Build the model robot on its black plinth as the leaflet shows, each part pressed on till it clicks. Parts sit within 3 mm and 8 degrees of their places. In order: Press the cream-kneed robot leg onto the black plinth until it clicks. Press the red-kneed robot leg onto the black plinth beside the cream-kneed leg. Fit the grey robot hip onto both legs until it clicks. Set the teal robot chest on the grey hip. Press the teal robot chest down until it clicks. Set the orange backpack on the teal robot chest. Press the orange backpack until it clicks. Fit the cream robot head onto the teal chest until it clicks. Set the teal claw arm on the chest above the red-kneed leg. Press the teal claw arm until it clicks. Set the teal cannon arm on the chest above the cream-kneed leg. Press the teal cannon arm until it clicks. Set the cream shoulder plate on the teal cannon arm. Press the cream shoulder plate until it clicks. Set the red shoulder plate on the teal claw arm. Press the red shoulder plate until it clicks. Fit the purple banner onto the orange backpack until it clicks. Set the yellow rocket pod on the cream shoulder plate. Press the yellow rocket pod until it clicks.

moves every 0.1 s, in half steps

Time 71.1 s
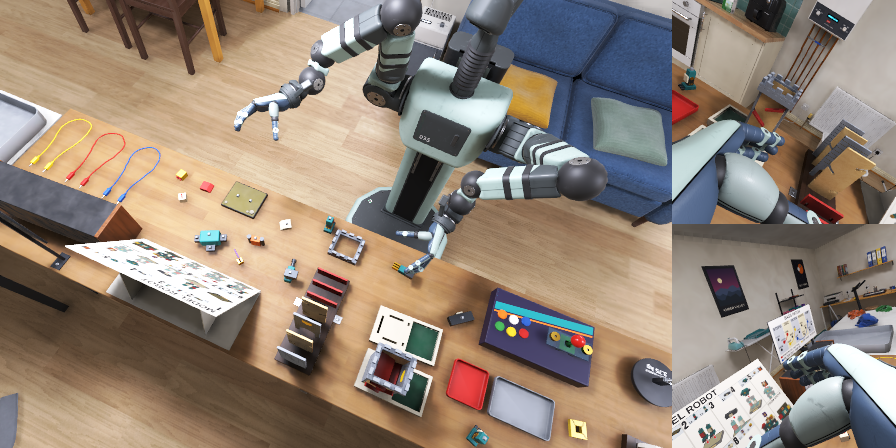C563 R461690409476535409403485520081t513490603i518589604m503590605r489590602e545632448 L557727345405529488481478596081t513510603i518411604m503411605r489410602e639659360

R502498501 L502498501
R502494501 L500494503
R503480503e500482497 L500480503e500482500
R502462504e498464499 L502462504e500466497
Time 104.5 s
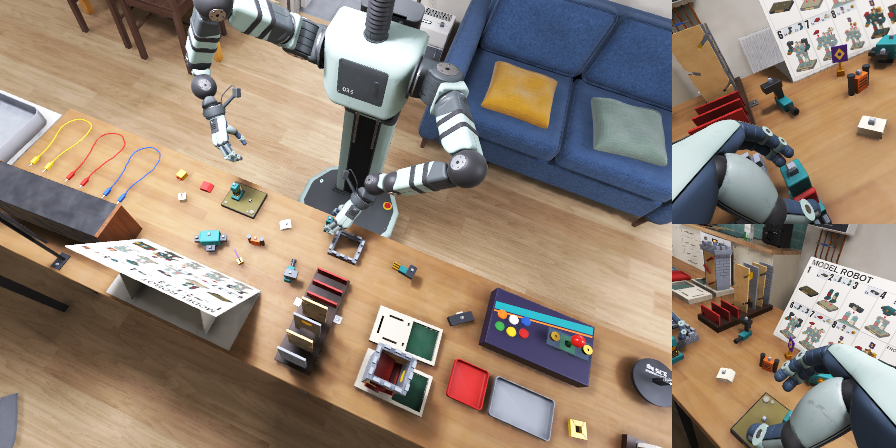C563 R441738431557581489481500402046t513510604i520568605m505568605r492534555e439642466 L511773390452586519537500593045t513490604i520432605m505432605r492466556e590683381

R510468479500506503500 Lt500495500i500505500m500505500
R516450466500510500500 Lt500495500m500505500
R520438456500512500500 Lt500496500i500505500m500505500
R522432453500514500500 Lt500496500i500505500m500505500
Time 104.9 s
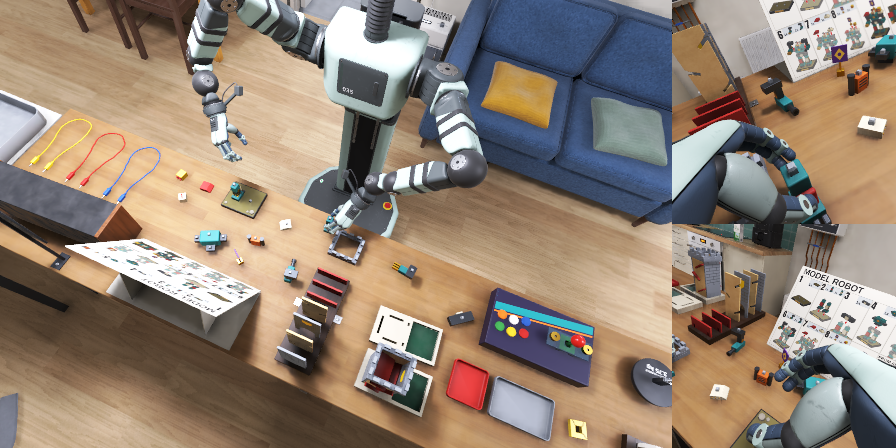C563 R443728423556582486475500403046t513510604i520568605m505568605r492534555e448634465 L511773390452586519537500593034t513484604i520437605m505438605r492466556e590683381

R521432452500514500500 Lt500496500i500505500m500505500
R519432453500514500500 L502500501t500496500i500505500m500505500
R518436455499512502500 Lt500496500i500505500m500505500
R514448465499510502500 Lt500496500i500505500m500505500
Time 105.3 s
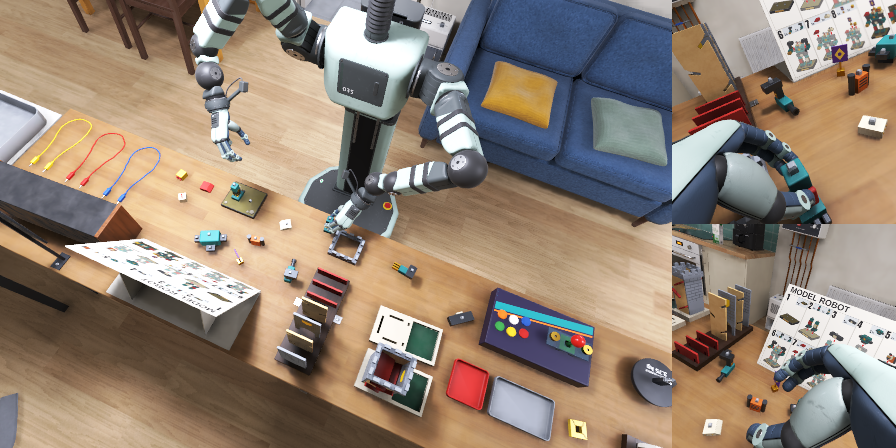C563 R447715414554582481466500406046t513510604i520568605m505568605r492534555e463625466 L511773390452585519537500593025t513481605i520443605m505444605r492466556e590683381

R511462475500508500500 Lt500498500i500505500m500505500
R506478487 Lt499499500i500502500m500501500
Lt500490498i500504499m500504498r500500499
Lt501480494i499508497m499508496r500500497
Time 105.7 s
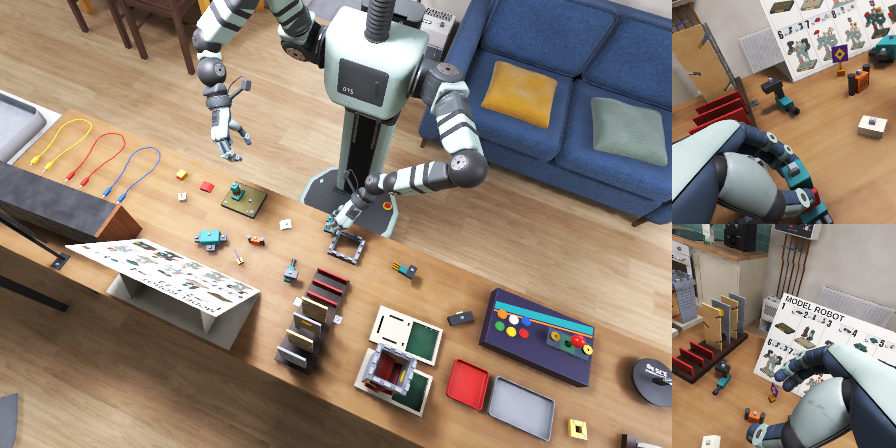C563 R449708408553582478462500408046t513510604i520568605m505568605r492534555e469623466 L512773390452585519537500593020t513479605i520447606m505447605r492466555e590683381

Lt502474490i498512495m499512494
Lt501476491
L502496501t501483495i499510497m500510497r500500498
L502478501m500509497r500500498
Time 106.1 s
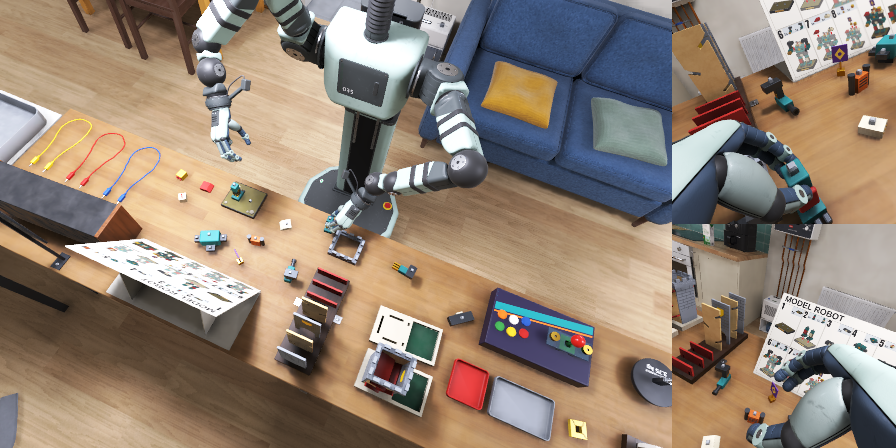C563 R449708408553582478462500408046t513510604i520568605m505568605r492534555e469623466 L512773390452586519537500593017t513477604i519447605m505447605r492466552e590683381

L495456503r500500498
L468450512r500500498
L438454523500502500500
L417468529r500500498
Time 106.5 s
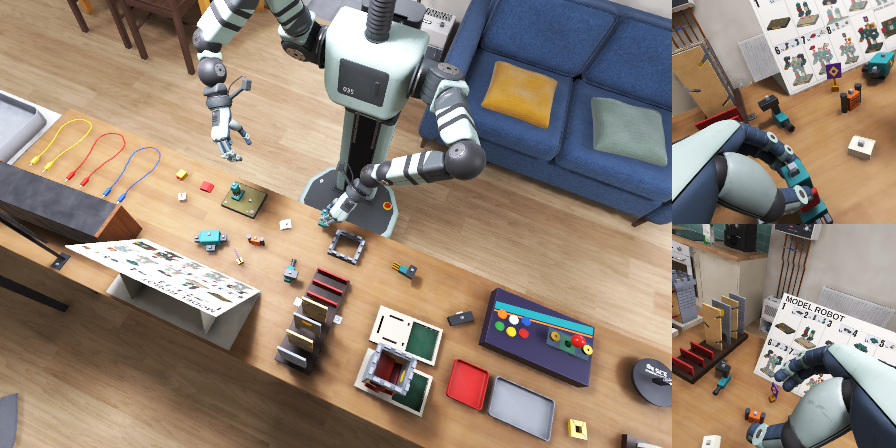C563 R449708409553582478462500408046t513510604i520568605m505568605r492534555e469623466 L505763392452585520537500593017t513477604i520448605m505447605r492466550e583674382

L406484532e395494515
L405492534498500499500e398506520
L405492534r500499499
L407492534500502500500
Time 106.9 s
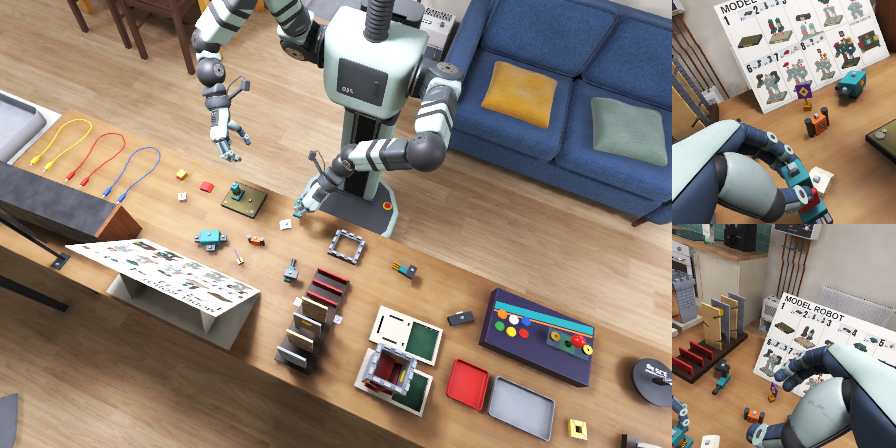C563 R448709409553582478462500408046t513510604i520568605m505568605r492534555e469623466 L484761399453586519538500593017t513477604i520448605m505448605r492466548e561674386

L407490534
L406490532
L407492534r500499499
L407492534499502502500
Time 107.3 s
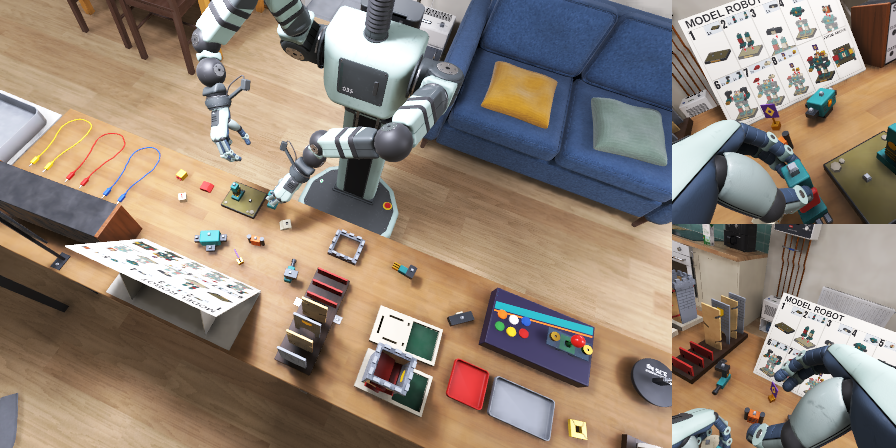C563 R449708409553582478462500408046t513510604i520568605m505568605r492534555e469623466 L463760406453586520539499592017t513477604i520448605m505448605r492465548e543677395

L409494532
L427504527t501480493i498510496m499510495e452536538
L448514521t501477492i498511496m499511495e470552522
L474522512t501479493e488552508
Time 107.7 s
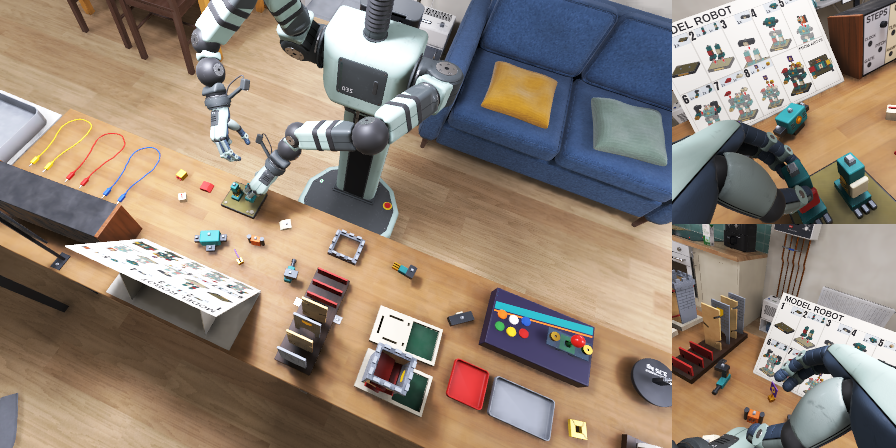C563 R448708409553582478462500408046t513510604i520568605m505568605r492534555e469623466 L446761412453586520540500592017t513477604i520448605m505448605r492464547e533684403

L493526505t501482494i499509497m500509496e501548498
L502516501
L503504500
hold
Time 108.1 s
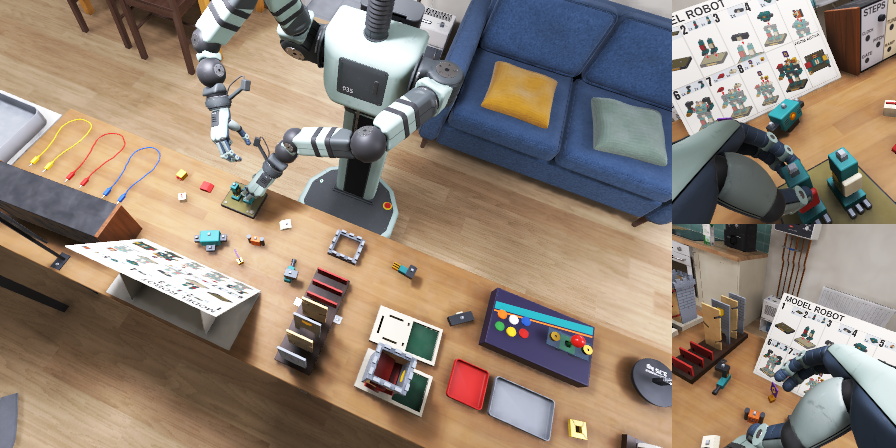C563 R449708408553582478462500408046t513510604i520568605m505568605r492534555e469623466 L444765412453586520540500592017t513477604i520448605m505448605r492464547e533690403

hold
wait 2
L504498501
R504498501
hold
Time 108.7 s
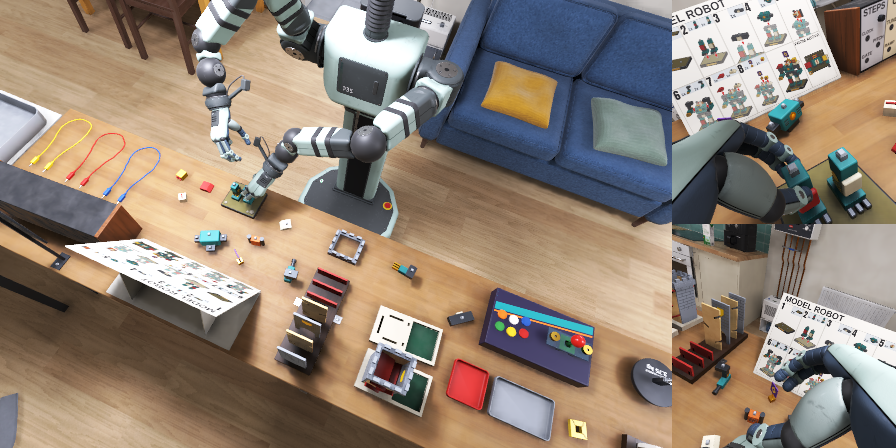C563 R449708409553582478462500408046t513510604i520568605m505568605r492534555e469623466 L444764412453586520540500592017t513477604i520448605m505448605r492464547e533690403

hold
hold
L503502503503502500500
L503506503505502497500
hold
